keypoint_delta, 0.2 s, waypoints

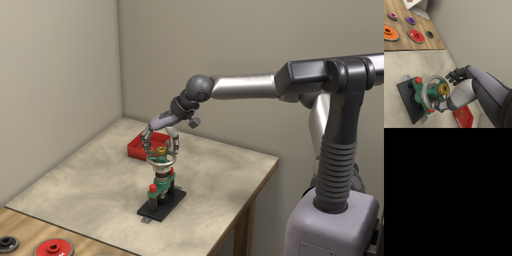R -71 820 1374, 0 100 0, -99 0 12, 60, tips 13 3 105, 18 75 106, 3 75 105, -10 76 102. Base. Camera 1848, 1 48 88, 100 -1 0

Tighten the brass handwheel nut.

R521500465493500500503500500t500500500i500500500m500500500r500500500 B500500500
